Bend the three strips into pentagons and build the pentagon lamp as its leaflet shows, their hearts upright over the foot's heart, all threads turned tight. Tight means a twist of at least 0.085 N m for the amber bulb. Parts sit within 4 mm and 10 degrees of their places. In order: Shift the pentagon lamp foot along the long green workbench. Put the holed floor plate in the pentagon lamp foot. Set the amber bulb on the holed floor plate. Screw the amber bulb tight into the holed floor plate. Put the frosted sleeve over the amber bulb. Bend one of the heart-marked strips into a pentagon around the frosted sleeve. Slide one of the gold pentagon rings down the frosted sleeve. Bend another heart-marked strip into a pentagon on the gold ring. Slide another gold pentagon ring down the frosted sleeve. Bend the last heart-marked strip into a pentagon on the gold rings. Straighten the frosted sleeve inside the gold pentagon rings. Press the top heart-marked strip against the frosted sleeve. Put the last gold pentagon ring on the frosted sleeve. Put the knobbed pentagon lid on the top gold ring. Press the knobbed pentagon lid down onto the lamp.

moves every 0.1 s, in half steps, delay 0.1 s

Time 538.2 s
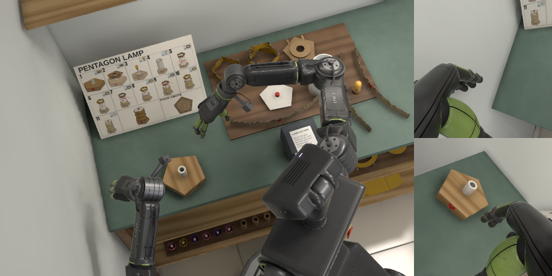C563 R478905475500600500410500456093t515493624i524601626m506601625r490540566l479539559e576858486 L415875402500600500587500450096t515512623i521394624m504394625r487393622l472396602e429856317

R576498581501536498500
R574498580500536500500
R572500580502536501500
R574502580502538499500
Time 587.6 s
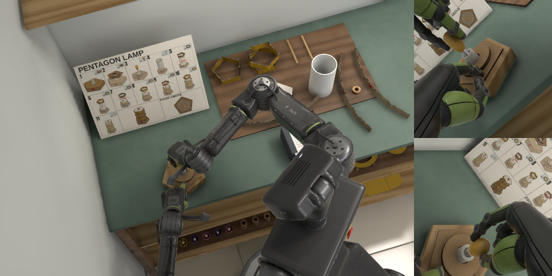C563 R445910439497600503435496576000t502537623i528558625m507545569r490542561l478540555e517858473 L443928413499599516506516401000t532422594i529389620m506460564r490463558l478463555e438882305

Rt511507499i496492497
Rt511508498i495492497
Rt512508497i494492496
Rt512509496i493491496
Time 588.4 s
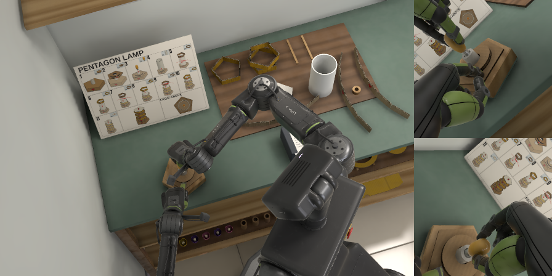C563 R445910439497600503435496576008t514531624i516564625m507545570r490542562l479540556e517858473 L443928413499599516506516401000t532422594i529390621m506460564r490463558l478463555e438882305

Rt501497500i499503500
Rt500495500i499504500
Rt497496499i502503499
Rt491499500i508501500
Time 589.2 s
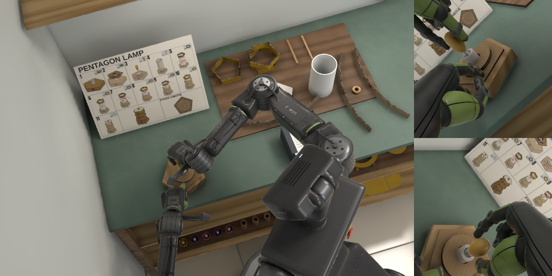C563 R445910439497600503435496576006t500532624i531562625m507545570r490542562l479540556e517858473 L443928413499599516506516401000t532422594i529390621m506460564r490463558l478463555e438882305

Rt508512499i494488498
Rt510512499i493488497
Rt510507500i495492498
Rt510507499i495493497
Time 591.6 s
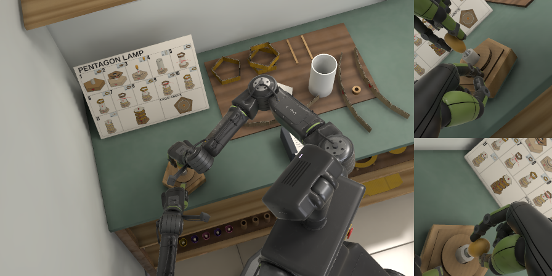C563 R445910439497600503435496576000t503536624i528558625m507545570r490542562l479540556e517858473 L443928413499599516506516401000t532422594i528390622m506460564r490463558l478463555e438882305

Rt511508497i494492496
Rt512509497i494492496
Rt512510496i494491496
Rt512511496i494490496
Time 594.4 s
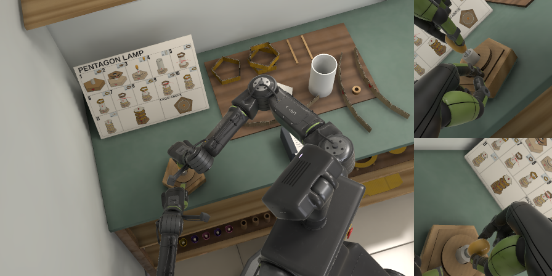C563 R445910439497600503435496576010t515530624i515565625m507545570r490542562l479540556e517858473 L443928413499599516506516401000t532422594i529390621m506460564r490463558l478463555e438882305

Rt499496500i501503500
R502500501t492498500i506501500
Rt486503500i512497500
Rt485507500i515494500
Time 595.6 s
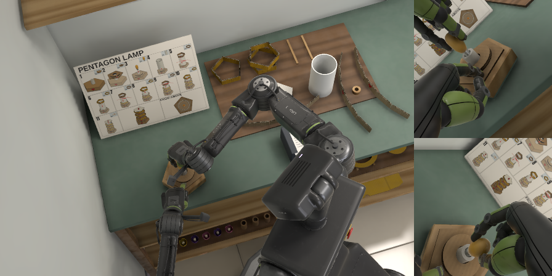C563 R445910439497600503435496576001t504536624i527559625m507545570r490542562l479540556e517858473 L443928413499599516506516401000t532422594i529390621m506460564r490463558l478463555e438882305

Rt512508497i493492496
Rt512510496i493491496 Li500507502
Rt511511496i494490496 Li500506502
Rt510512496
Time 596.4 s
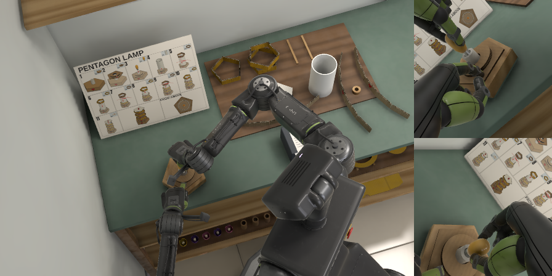C563 R445910439497600503435496576010t516530624i515565625m507545570r490542562l479540556e517858473 L443928413499599516506516401000t532422594i529390621m506460564r490463558l478463555e438882305

Rt496497500i504503500
Rt488501500i510499500
Rt484506500i514494500
Rt486508500i512493500
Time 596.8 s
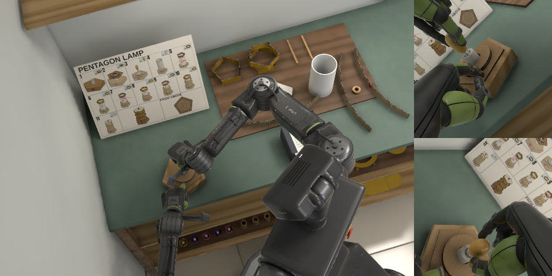C563 R445910439497600503435496576014t509527624i522568625m507545570r490542562l479540556e517858473 L443928413499599516506516401000t532422594i529390621m506460564r490463558l478463555e438882305

Rt495509499i505492499
Rt505511499i498490498
Rt510512498i493487496
Rt511508500i494491498
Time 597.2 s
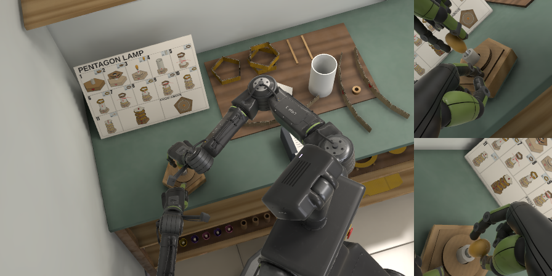C563 R445910439498600503435496576000t501536623i529558624m507545570r490542562l479540556e517858473 L443928413499599516506516401000t532422594i529390621m506460564r490463558l478463555e438882305

Rt511507499
Ri495493497
Rt512508497i495492496
Rt512509497i494492496
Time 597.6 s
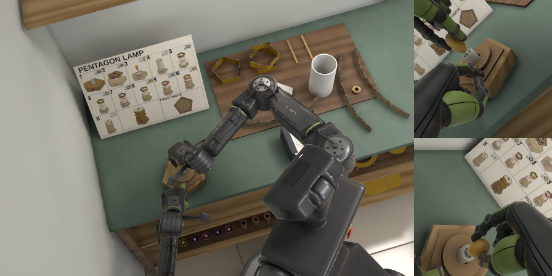C563 R445910439497600503435496576003t505534624i525560625m507545570r490542562l479540556e517858473 L443928413499599516506516401000t532422594i529390621m506460564r490463558l478463555e438882305

Rt512510496i494491496
Rt511511496i494490496
Rt511512496
Ri498488496
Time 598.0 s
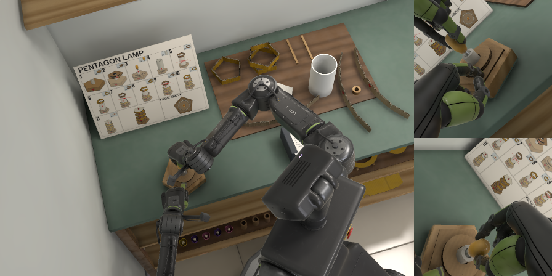C563 R445910439497600503435496576008t513531624i517563625m507545570r490542562l479540556e517858473 L443928413499599516506516401000t532422594i529390621m506460564r490463558l478463555e438882305

Rt504500500i498501500
Rt502497499i498504500 Li500506502
Rt502495500i499505500
R500500500t498496500i502503500
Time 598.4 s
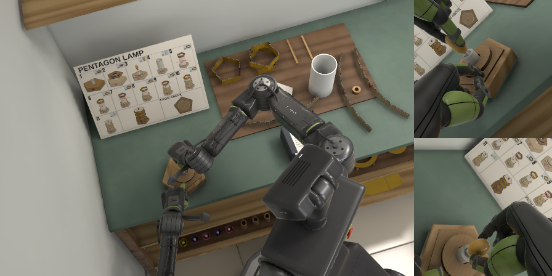C563 R445910439497600503435496576013t516528624i515567625m507545570r490542562l479540556e517858473 L443928413499599516506516401000t532422594i529390621m506460564r490463558l478463555e438882305

Rt491499500i508501500
Rt485504500i513496500
Rt485508500i514493500
Rt492509499i508492499 Li499506502
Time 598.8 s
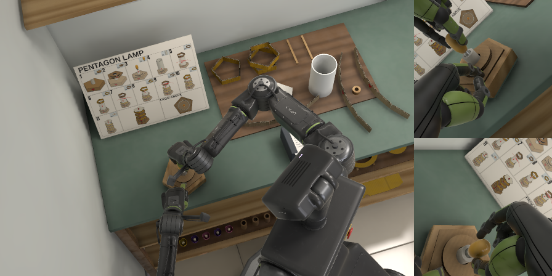C563 R445910439497600503435496576013t505528624i525566625m507545570r490542562l479540556e517859473 L443928413499599516506516401000t532422594i529390621m506460564r490463558l478463555e438882305

Rt501510499i500490498
Rt508512498i494488497
Rt510512499i493488497
Rt511508499i495493498
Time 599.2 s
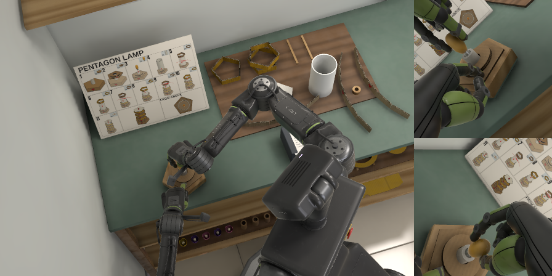C563 R445910439498600503435496576000t502536623i528557624m507545570r490542562l479540556e517859473 L443928413499599516506516401000t532422594i529390621m506460564r490463558l478463555e438882305

Ri495493497
Rt512508498i495493497
Rt512508497i495493496
Rt512509496i494492496
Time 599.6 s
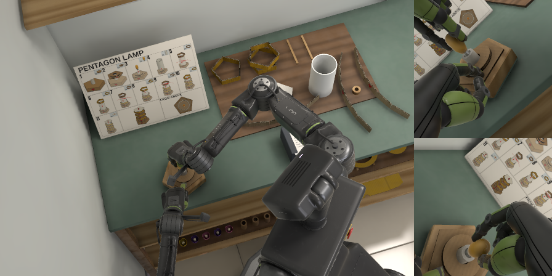C563 R445910439497600503435496576003t505534624i525560625m507545570r490542562l479540556e517859473 L443928413499599516506516401000t532422594i529390621m506460564r490463558l478463555e438882305

Rt512511496i494491496
R502498499t511512496i494490496
Rt510513496
Ri499488497
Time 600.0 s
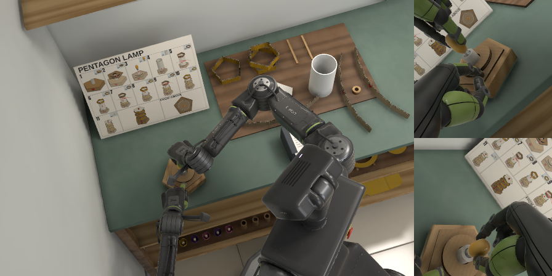C563 R445910439497600503435496576008t513531624i517564625m507545570r490542562l479540556e517859473 L443928413499599516506516401000t532422594i529390621m506460564r490463558l478463555e438882305

Rt502498499i499502500
Rt501495499i499505500
Rt499495500i500504500
Rt494497500i506502500
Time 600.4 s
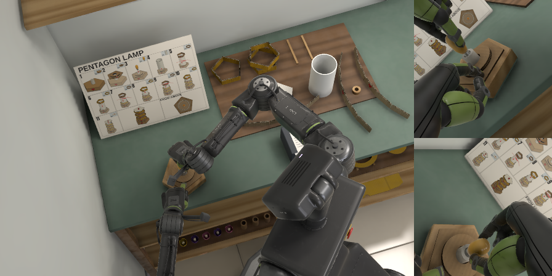C563 R445910439497600503435496576013t516528623i515567625m507545570r490542562l479540556e517859473 L443928413499599516506516401000t532422594i529390621m506460564r490463558l478463555e438882305

Rt488502500i512498500
Rt484506500i514494500
Rt488508500i510492500
Rt497509500i503491499
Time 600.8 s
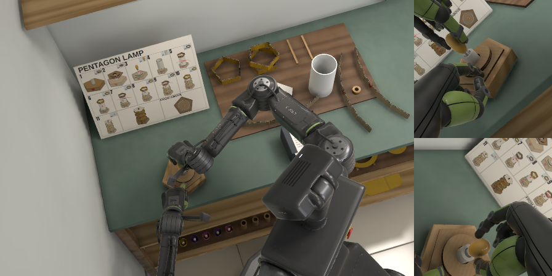C563 R445910439497600503435496576008t501531624i529563625m507545570r490542562l479540556e517859473 L443928413499599516506516401000t532422594i529390621m506460564r490463558l478463555e438882305

Rt506512499i497489497 Li500505502
Rt510513498i494488496
Rt511508499i495492497
hold
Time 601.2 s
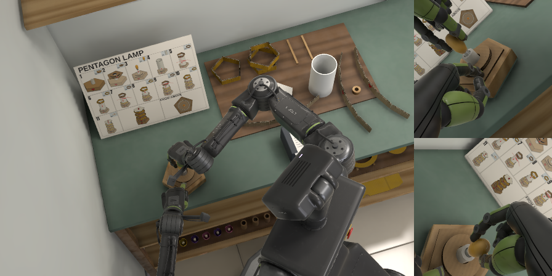C563 R445910439498600503435496576000t502537623i528557624m507545570r490542562l479540556e517859473 L443928413499599516506516401000t532422594i529390621m506460564r490463558l478463555e438882305

Rt511507498i495493497
Rt511507498i494493497 Li500506503
Rt512508497i493492497
Rt512509497i493491497
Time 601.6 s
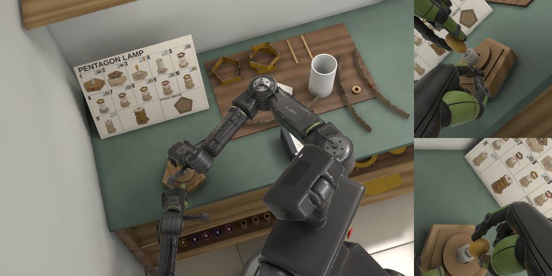C563 R445910439497600503435496576005t506533624i524561625m507545570r490542562l479540556e517859473 L443928413499599516506516401000t532422594i529390622m506460564r490463558l478463555e438882305

Rt512511496i494490496 Li500505502
Rt511512496i496489496 Li499506502
Ri498488496 L501508496
Rt504499500i498501500
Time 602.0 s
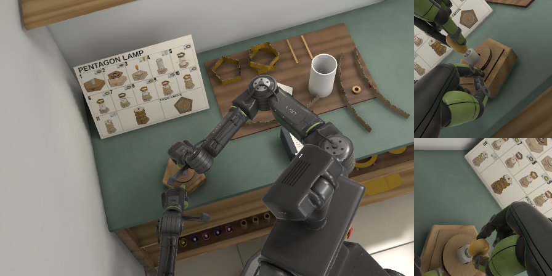C563 R445910439497600503435496576008t515531624i516564625m507545570r490542562l479540556e517859473 L443928413499599516506516402000t532422594i529390622m506460564r490463558l478463555e438882305

Rt502496500i498504500
R501500498t501495500i499505500 Li499505501
Rt497497499i503503499
Rt490500500i509500500
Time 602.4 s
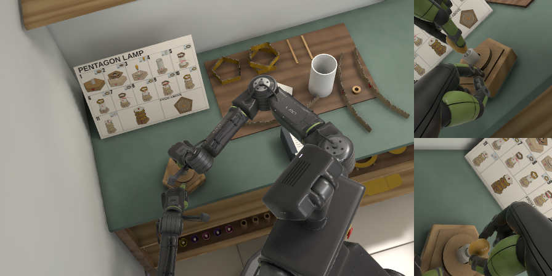C563 R445911439497600503435496576014t516527624i515568625m507545570r490542562l479540556e517859473 L443928413499599516506516401000t532422594i529390621m506460564r490463558l478463555e438882305

Rt485505500i514495500 Li499507502
Rt485507500i513493500
Rt493509499i506492499
Rt503510499i499490498
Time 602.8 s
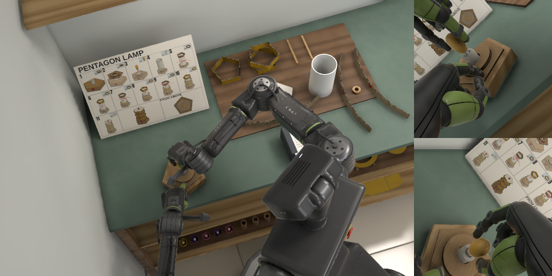C563 R445911439497600503435496576008t500531624i530563625m507545570r490542562l479540556e517859473 L443928413499599516506516401000t532422594i529390621m506460564r490463558l478463555e438882305

Rt509512498i494488497
Rt511508500i494490498
Ri495492498
Rt511507499i495492497
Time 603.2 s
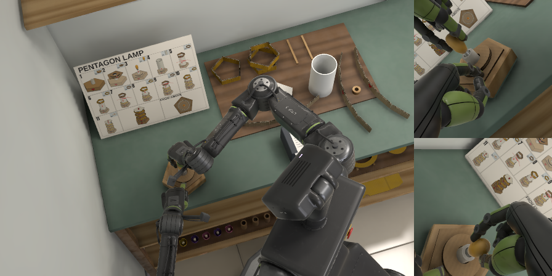C563 R445911439497600503435496576001t503536624i527558625m507545570r490542562l479540556e517859473 L443928413499599516506516401000t532422594i529390621m506460564r490463558l478463555e438882305

Ri495492496
Rt512509497i494492496
Rt512510496i494492496
Rt512511496i494491496
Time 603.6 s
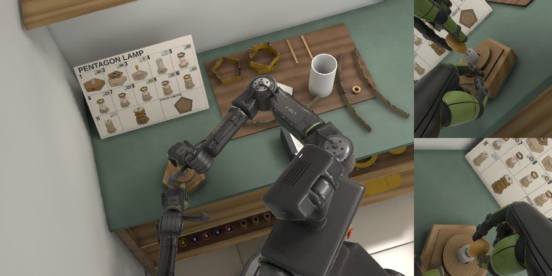C563 R445911439497600503435496576005t507533624i523561625m507545570r490542562l479540556e517859473 L443928413499599516506516401000t532422594i529390621m506460564r490463558l478463555e438882305

Rt511512496i495489496
Rt510513495
Rt504500499i497501500
Rt502498499i498503500
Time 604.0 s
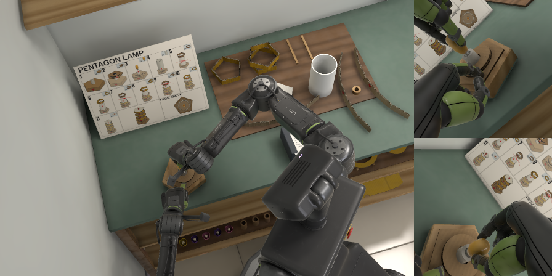C563 R445911439498600503435496576009t516530624i516564625m507545570r490542562l479540556e517859473 L443928413499599516506516401000t532422594i528390621m506460564r490463558l478463555e438882305

Rt501496500i499505500 Li500506503
Rt499497500i501504500
Rt493498500i507501500
Rt486502500i512497500 Li500506502
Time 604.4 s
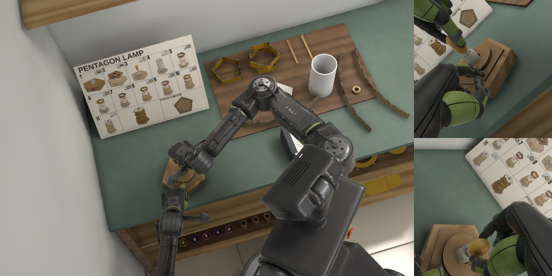C563 R445911439497600503435496576015t516527624i516569625m507545570r490542562l479540556e517859473 L443928413499599516506516401000t532422594i529390622m506460564r490463558l478463555e438882305

Rt485506500i514493500 Li500507502
Rt490508500i509492500
Rt499510500i502491499 Li500505501
Rt507512499i495489497 Li499506502
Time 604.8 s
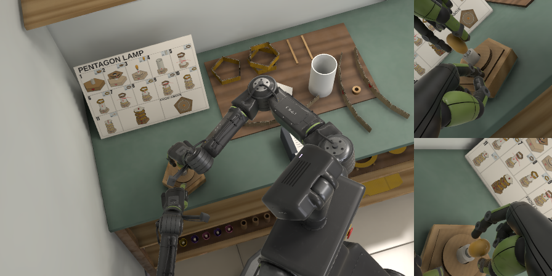C563 R445911439497600503435496576006t500533624i530561625m507545570r490542562l479540556e517859473 L443928413499599516506516401000t532422594i529391622m506460564r490463558l478463555e438882305

Rt510513498i493488496
Rt511508499i495492497 Li499506502
hold
Rt511507498i495492497
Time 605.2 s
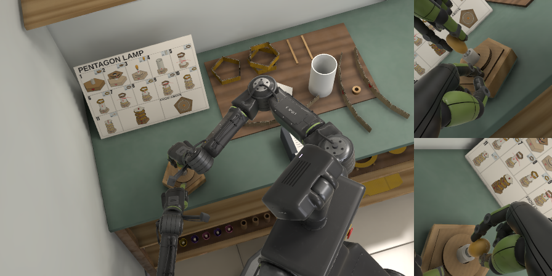C563 R445911439497600503435496576000t503536624i527558625m507545570r490542562l479540556e517859473 L443928413499599516506516401000t532422594i529390621m506460564r490463558l478463555e438882305

Rt512508497i494492496
Rt512509496i493492496
Rt512510496i494491496
Rt512511496i495490496
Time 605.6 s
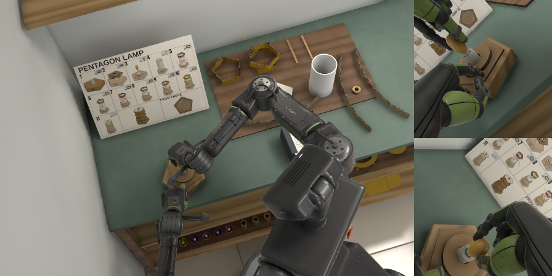C563 R445911439497600503435496576006t508532624i522562625m507545570r490542562l479540556e517859473 L443928413499599516506516401000t532422594i529390621m506460564r490463558l478463555e438882305

Ri496489496
hold
Rt503499499i498502500
Rt501496499i499505500
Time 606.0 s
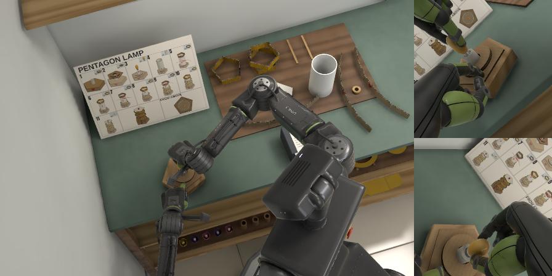C563 R445911439498600503435496576009t516530624i515564625m507545570r490542562l479540556e517859473 L443928413499599516506516401000t532422594i529391621m506460564r490463558l478463555e438882305

R501498498t500496500
Rt495497500i504503500 Li500505502
R502500501t489501500i511499500
Rt485506500i515495500
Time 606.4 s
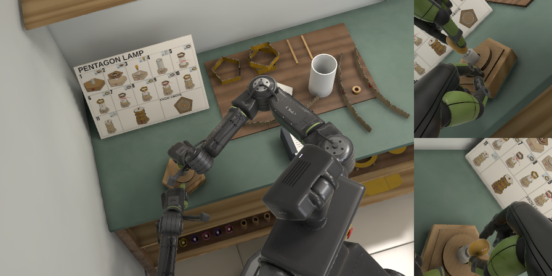C563 R445911439497600503435496576015t514526624i517568625m507545570r490542562l479540556e517859473 L443928413499599516506516401000t532422594i529390621m506460564r490463558l478463555e438882305

Rt487508500i513493500
Rt495509500i504492499
Rt504511499i497489498
Rt510512499i493487497 Li499506502
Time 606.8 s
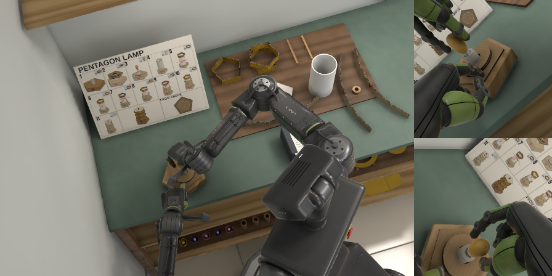C563 R445911439497600503435496576003t500535624i530560625m507545570r490542562l479540556e517859473 L443928413499599516506516401000t532422594i529390621m506460564r490463558l478463555e438882305

Rt511508499i494491498
hold
Rt511507498i495493497
Rt511508497i495492496
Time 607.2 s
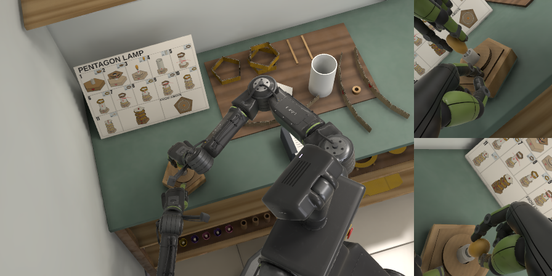C563 R445911439497600503435496576002t503535624i527559625m507545570r490542562l479540556e517859473 L443928413499599516506516401000t532422594i529390621m506460564r490463558l478463555e438882305

Rt512509497i494492496
Rt512510497i494491496
Rt511511496i494490496
Rt510512496
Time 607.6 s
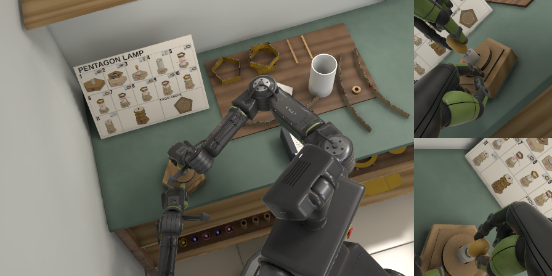C563 R445911439497600503435496576007t510532624i521563625m507545570r490542562l479540556e517859473 L443928413499599516506516401000t532422594i529390621m506460564r490463558l478463555e438882305

Rt509513495i498488496
Rt504500500i498501500
Rt503497500i498504500
Rt502496500i499505500
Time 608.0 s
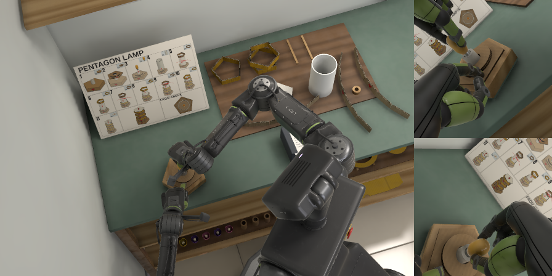C563 R445911439497600503435496576010t515530624i516565625m507545570r490542562l479540556e517859473 L443928413499599516506516401000t532422594i529390621m506460564r490463558l478463555e438882305

Rt498497500i501503500
Rt491499500i508501500
Rt485504500i513496500
Rt485507500i514493500
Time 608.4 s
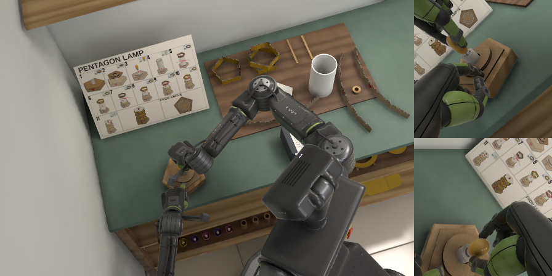C563 R445911439497600503435496576015t511527624i520568625m507545570r490542562l479540556e517859473 L443928413499599516506516401000t532422594i529390621m506460564r490463558l478463555e438882305

Rt492508499i508492499
Rt501510499i500491498
Rt508512498i494488497 Li500505502
Rt510512498i494488497
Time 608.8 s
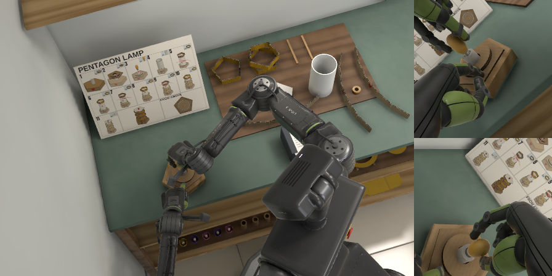C563 R445911439497600503435496576001t501536624i529558624m507545570r490542562l479540556e517859473 L443928413499599516506516401000t532422594i529390621m506460564r490463558l478463555e438882305

Rt510507499i495492498
Rt510507499
Rt511507498i494493496
Rt512508497i494492496
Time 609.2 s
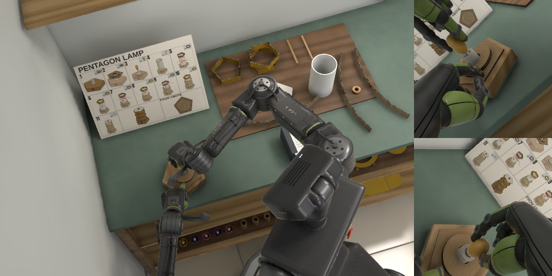C563 R445911439497600503435496576001t503535624i527558625m507545570r490542562l479540556e517859473 L443928413499599516506516401000t532422594i529390621m506460564r490463558l478463555e438882305

Rt513509497i494492496
Rt512510496i494491496
Rt512511496i495490496
Rt510513496
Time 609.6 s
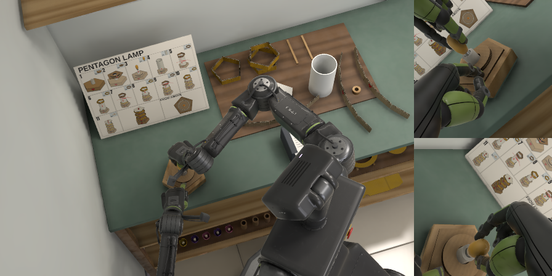C563 R445911439497600503435496576008t510531624i519563625m507545570r490542562l479540556e517859473 L443928413499599516506516401000t532422594i529390621m506460564r490463558l478463555e438882305

Rt508513496i499488497
Rt503498500i498502500
Rt501495500i498505500
Rt500495500i500505500
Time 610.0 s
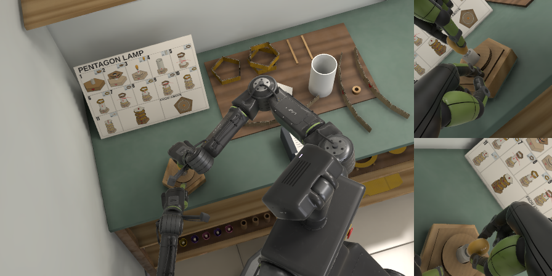C563 R445911439497600503435496576010t516530624i515565625m507545570r490542562l479540556e517859473 L443928413499599516506516401000t532422594i529390621m506460564r490463558l478463555e438882305

R500500500t494498500i505502500
Rt488502500i512498500 L502508499i499506501
Rt484506500i514494500
Rt489508500i511492500
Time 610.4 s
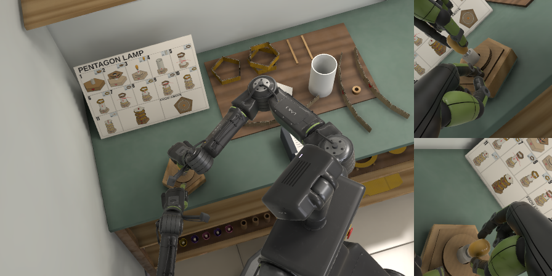C563 R444911439497600503435496576014t508527624i523567625m507545570r490542562l479540556e517859473 L443928413499599516506516401000t532422594i529390621m506460564r490463558l478463555e438882305

Rt497509499i503491499 Li499507502
Rt505512499i496489498
Rt509513498i493488496
Rt511508499i495492497
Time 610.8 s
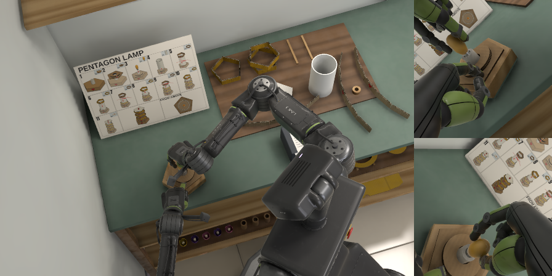C563 R445911439497600503435496576000t502536624i528558625m507545570r490542562l479540556e517859473 L443928413499599516506516401000t532422594i528390621m506460564r490463558l478463555e438882305

Ri495493497 L501508496
R502498501t511507498i495493497 Li500508503
Rt511508498i494492497
Rt512509497i494491496
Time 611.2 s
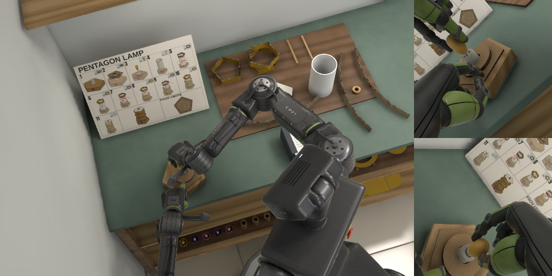C563 R445911439497600503435496576003t505534624i526560625m507545570r490542562l479540556e517859473 L443928413499599516506516401000t532422594i529391621m506460564r490463558l478463555e438882305

Rt512510496i494491496 Li499507503
Rt512511496i495490496
Ri496489496 Li499506503
Rt508513495
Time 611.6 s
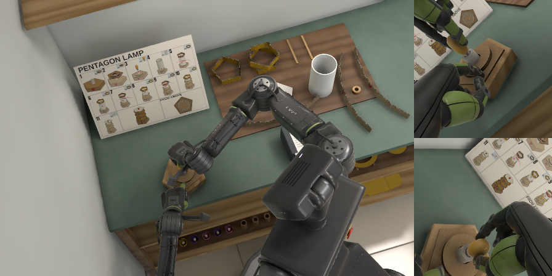C563 R445911439497600503435496576008t513531624i518563625m507545570r490542562l479540556e517859473 L443928413499599516506516401000t532422594i529391622m506460564r490463558l478463555e438882305

Rt503500499i498501500
Rt502497499i499504500 Li500505502
Rt501496500i499505500 Li500506502
Rt497497500i503503500
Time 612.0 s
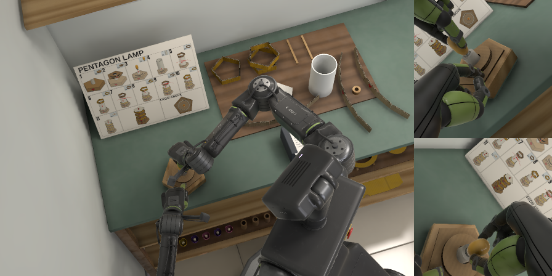C563 R445911439497600503435496576012t516528623i515566625m507545570r490542562l479540556e517859473 L443928413499599516506516402000t532422594i529391622m506460564r490463558l478463555e438882305

Rt490500500i509500500 Li500506502
Rt485504500i514496500
Rt485507500i513493500 Li500505501
Rt493509500i506492499
